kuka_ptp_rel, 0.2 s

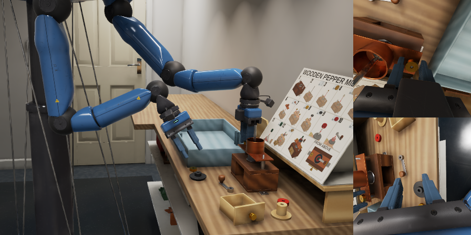R joints -22 -3 118 -16 -83 -101, 509 -106 116, 58 -5 -81, -71 -53 -47, 42. L joints -15 45 55 0 -99 -130, 662 55 123, 1 0 -100, -57 82 -1, 34. Torso joints 774. Base. Camera 837 -1233 505, -31 92 -23, 94 33 2

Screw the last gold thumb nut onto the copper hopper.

L: PTP_REL {A1 0.04, A2 0.29, A3 2.51, A4 0.00, A5 -2.80, A6 -0.04}
